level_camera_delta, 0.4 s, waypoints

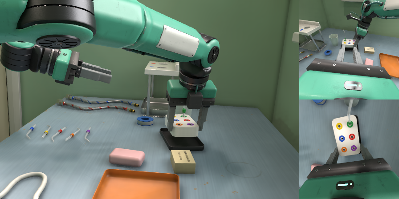R 103 263 790, -4 96 28, 99 -1 16, 67. L -101 145 791, 95 26 19, 15 16 -98, 26. Camera 322, 1 24 97, 100 -5 0

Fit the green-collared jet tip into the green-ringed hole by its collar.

R501518499500499500490 L500500500500500500500
